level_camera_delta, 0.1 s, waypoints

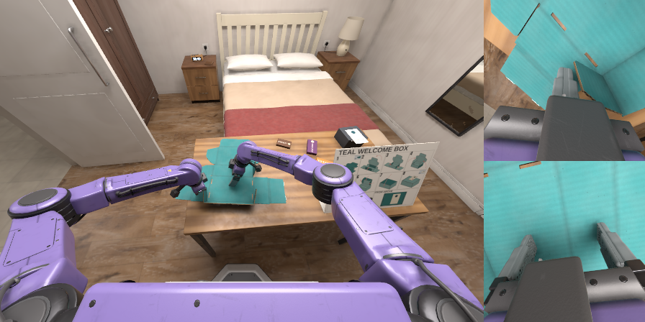R -47 698 452, -34 94 2, 4 0 100, 94. L -195 669 366, -6 97 23, 52 23 -82, 0. Base. Head 0 52. Camera 716, 0 79 62, 100 0 0

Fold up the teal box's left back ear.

R500510500500500499501 L487501540482466491500 B500500500 E500500
